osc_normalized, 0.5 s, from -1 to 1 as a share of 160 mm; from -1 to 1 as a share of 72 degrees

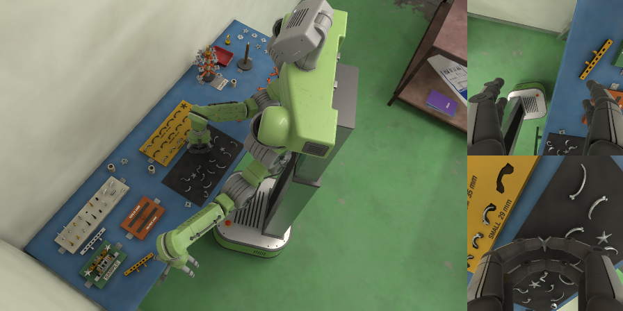R 348 7 25, -2 6 -100, -95 -30 0, 7, tips 19 -12 131, 18 11 131, -18 6 129, -18 -6 129. L 297 533 128, 0 0 -100, 98 -18 0, 126, tips 18 74 147, 18 -74 147, -18 -74 147, -18 74 147. Base. Camera 149 791 1505, 2 -47 -88, -97 -21 9

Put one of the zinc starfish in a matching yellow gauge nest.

[0.088, -0.684, 0.035, -0.001, -0.002, 0.569, 1.00, 0.000, 0.000, 0.000, 0.000, 0.000, 0.000, 0.000, 0.000, 0.000, 0.000, 0.000, 0.000, -0.001, -0.003, 0.002, 0.000, 0.000, 0.000, -1.00, 0.000, 0.000, 0.000, 0.000, 0.000, 0.000, 0.000, 0.000, 0.000, 0.000, 0.000, 0.000, 0.000, 0.000, 0.000]
